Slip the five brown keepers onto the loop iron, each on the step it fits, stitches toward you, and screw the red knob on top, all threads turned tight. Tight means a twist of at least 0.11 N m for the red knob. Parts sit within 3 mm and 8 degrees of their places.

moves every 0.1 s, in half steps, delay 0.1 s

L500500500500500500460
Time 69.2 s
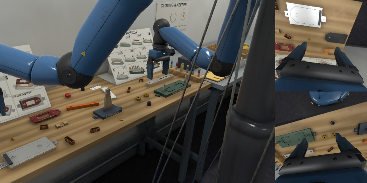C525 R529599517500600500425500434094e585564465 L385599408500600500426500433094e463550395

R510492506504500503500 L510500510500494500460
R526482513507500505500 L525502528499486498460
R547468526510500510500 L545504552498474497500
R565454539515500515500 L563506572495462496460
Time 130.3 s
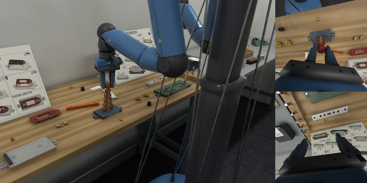C525 R550575593483597519425500433094e589558519 L473601481500600501405500468029e531553426

L502502495498614501500
L502502495498614501500
L502502495498614501500
L502502495500616500500
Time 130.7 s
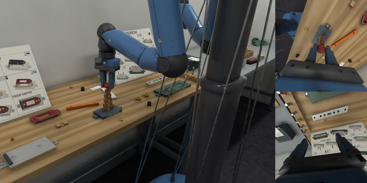C525 R550575593483597519425500433094e589558519 L473601481500600500420499561029e531553426

L500502496500616500500
L500502496498614501500
L500502496498614501500
L500502496500610500510
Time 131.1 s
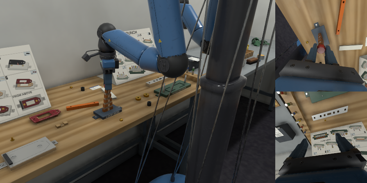C525 R550575593483597519425500433094e589558519 L473601481500600500485500599029e531553427

L500502496500590500500
L501502497498564501500
L499500498498534501500
L499498498500512500500
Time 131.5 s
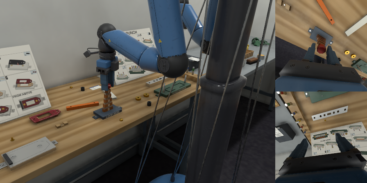C525 R550575592483597519425500433094e589558519 L473601480500600500545500589039e531553426

hold
hold
hold
hold
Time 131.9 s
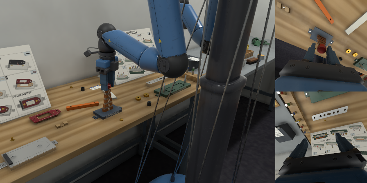C525 R550575592483597519425500433094e589558519 L473601480500600500546500589039e531553426

hold
L501500502500476500500
L499500503500448500500
L499498503500420500500
L500498500500398500500
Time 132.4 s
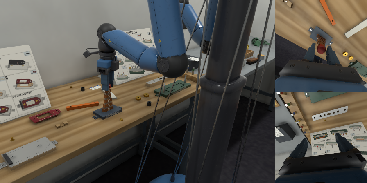C525 R550575592483597519425500433094e589558519 L473601481500600500528500596039e531553426

L500500500500388500500
L500500500500386500500
L500500500500386500500
L500500500500388500500
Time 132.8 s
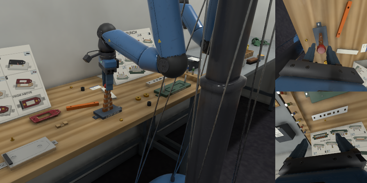C525 R550575592483597519425500433094e589558519 L473601481500600500449500586039e531553427

L500500500500388500500
L500500500500386500500
L502500499500386500500
L502500499500388500500
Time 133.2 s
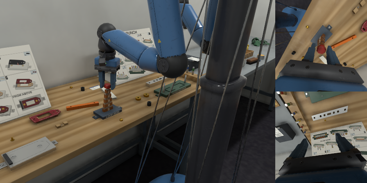C525 R550575592483597519425500433094e589558519 L473601481500600500401500517039e531553426

L500498500500388500500
L500498500500386500500
L500500500500386500500
L500500500502386499500
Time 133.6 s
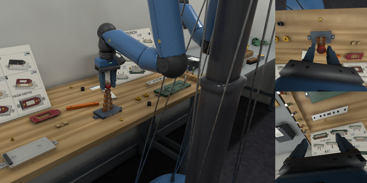C525 R550575592483597519425500433094e589558519 L473601481500600500423500436039e531553426

L500500500502386499500
L500500500500388500500
L500500500500388500500
L500498500500388500500
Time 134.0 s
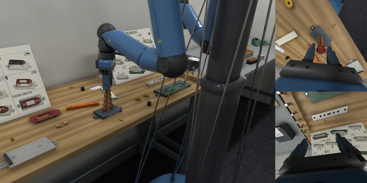C525 R550575592483597519425500433094e589558519 L473601481500600500499500400039e531553426

L500498500500386500500
L500500500500386500500
L500500500500388500500
L500500500500392500486
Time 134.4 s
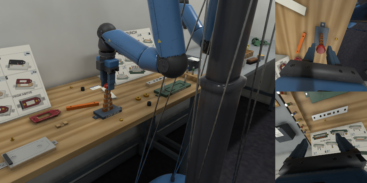C525 R550575592483597519425500433094e589558519 L473601481500600500575500434039e531553426

L500500500500410500500
L500500500500440500500
L500500500500490500500
L500500500500538500500
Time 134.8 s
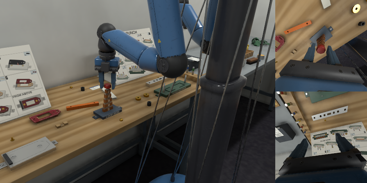C525 R550575592483597519425500433094e589558519 L473601481500600500600500494037e531553427

L502500499500578500500
L502500499500602500500
L502500499500612500494
L502500499500614500500
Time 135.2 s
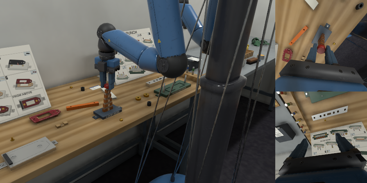C525 R550575592483597519425500433094e589558519 L473601481500600500578500438029e531553426

L502500499500614500500
L502500499500614500500
L502500499500614500500
L502500499500612500500
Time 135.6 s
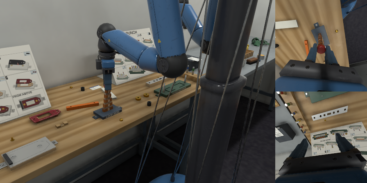C525 R550575592483597519425500433094e589558519 L473601481500600500503500400029e531553427

L502500499500612500500
L502500499500614500500
L502500499500614500500
L502500499500614500500
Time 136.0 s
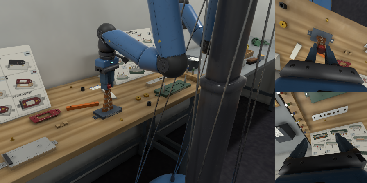C525 R550575592483597519425500433094e589558519 L473601481500600500426500433029e531553427

L502500499500614500500
L502500499500612500500
L502500499500612500500
L502500499500614500500
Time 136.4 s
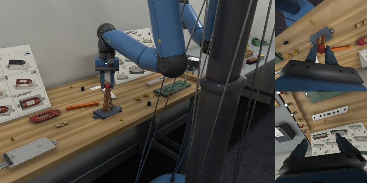C525 R550575592483597519425500433094e589558519 L473601481500600500400500502029e531553427

L502500499500614500500
L502500499500614500500
L502500499500612500500
L502500499500612500500
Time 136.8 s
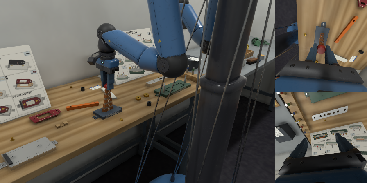C525 R550575592483597519425500433094e589558519 L473601481500600500437500578029e531553427

L502500499500614500500
L502500499500610500510
L502500499500590500500
L502500499500564500500
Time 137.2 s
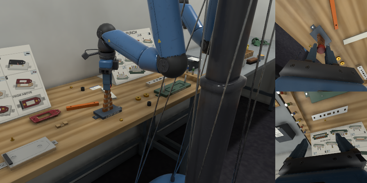C525 R550575592483597519425500433094e589558519 L473601481500600500517500599029e531553427

L502500499500534500500
hold
hold
hold
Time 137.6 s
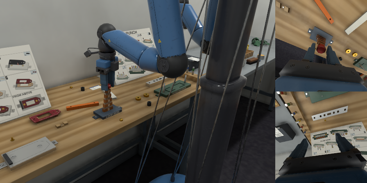C525 R550575592483597519425500433094e589558519 L473601481500600500546500589039e531553426

hold
hold
L498498501500476500500
L498498501500448500500
L500500500500420500500
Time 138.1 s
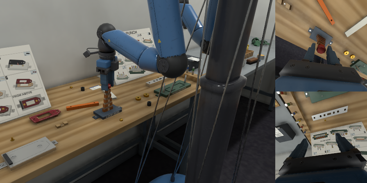C525 R550575592483597519425500433094e589558519 L473601481500600500534500594039e531553427

L500500500500398500500
L500500500500390500500
L500500500500388500500
L500500500500388500500
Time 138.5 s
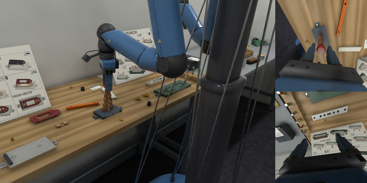C525 R550575592483597519425500433094e589558519 L473601481500600500449500586039e531553427

L500500500500388500500
L502500499500386500500
L502498499500386500500
L500498500500386500500
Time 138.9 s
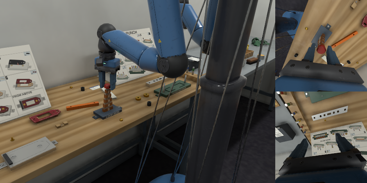C525 R550575592483597519425500433094e589558519 L473601481500600500404500528039e531553426

L500500500499388498500
L500500500499388498500
L500500500500388500500
L500500500500388500500
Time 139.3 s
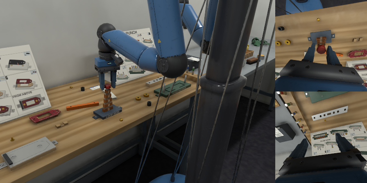C525 R550575592483597519425500433094e589558519 L473601481500600500416500445039e531553427

L500500500500386500500
L500500500500386500500
L500498500500388500500
L500498500500388500500
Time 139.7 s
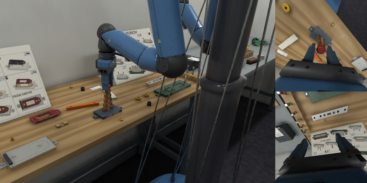C525 R550575592483597519425500433094e589558519 L473601481500600500487500401039e531553427

L500500500500386500500
L500500500500386500500
L500500500500388500500
L500500500501388502500
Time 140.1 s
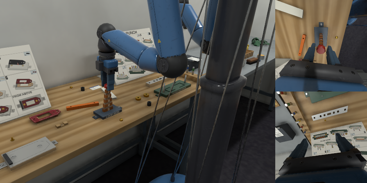C525 R550575592483597519425500433094e589558519 L473601481500600500575500434039e531553427

L500500500501390502485
L500498500500410500500
L500498500500440500500
L500500500500490500500
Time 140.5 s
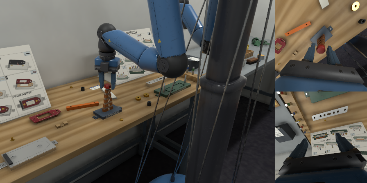C525 R550575592483597519425500433094e589558519 L473601481500600500600500490039e531553426

L500500500500538500500
L502500499500578500500
L502500499500602500500
L502500499500612500494
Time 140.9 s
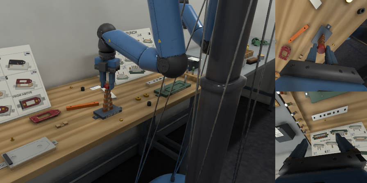C525 R550575592483597519425500433094e589558519 L473601481500600500584501446029e531553426

L502500499500614500500
L502500499500612500500
L502500499500612500500
L502500499500612500500
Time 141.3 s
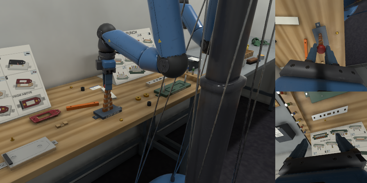C525 R550575592483597519425500433094e589558519 L473601481500600501524501403029e531553426

L502500499500614500500
L502500499498614501500
L502500499498614501500
L502500499500612500500
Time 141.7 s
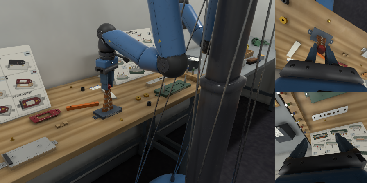C525 R550575592483597519425500433094e589558519 L473601481500600500442500419029e531553426

L502500499500612500500
L502500499500614500500
L502500499500614500500
L502500499498612501500
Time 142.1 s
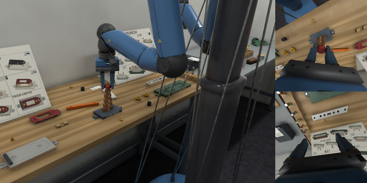C525 R550575592483597519425500433094e589558519 L473601481500600501400500492029e531553427

L502500499500614500500
L502500499500614500500
L502500499500612500500
L502500499500612500500
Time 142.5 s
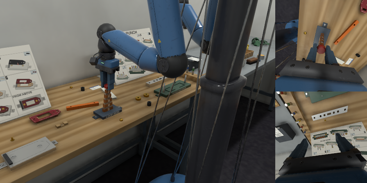C525 R550575592483597519425500433094e589558519 L473601481500600500429500570029e531553427

L502500499500614500500
L502500499500614500500
L502500499500608500510
L502500499500590500500
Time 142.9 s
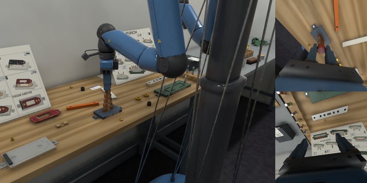C525 R550575592483597519425500433094e589558519 L473601481500600500517500599029e531553427

L502500499500564500500
L500500500500534500500
hold
hold
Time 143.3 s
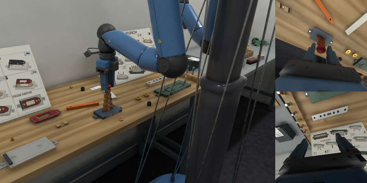C525 R550575592483597519425500433094e589558519 L473601481500600500546500589039e531553427

L500500500
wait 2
L500500500500476500500
L500500500500448500500
L500498500500420500500
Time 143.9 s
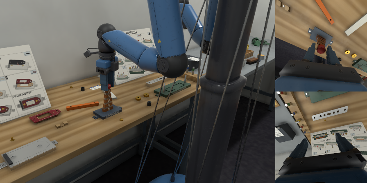C525 R550575592483597519425500433094e589558519 L473601481500600500533500594039e531553427

L500498500500398500500
L500500500500388500500
L500500500500388500500
L500500500500388500500
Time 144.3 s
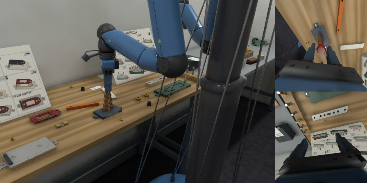C525 R550575592483597519425500433094e589558519 L473601481500600500468500595039e531553427

L500500500500386500500
L500500500500386500500
L500500500500386500500
L500500500500386500500
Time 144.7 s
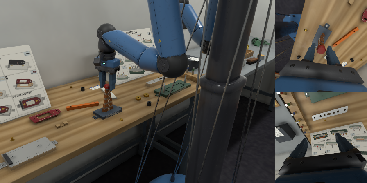C525 R550575592483597519425500433094e589558519 L473601481500600500407500537039e531553426

L500498500500386500500
L500498500500388500500
L500500500500388500500
L500500500500386500500
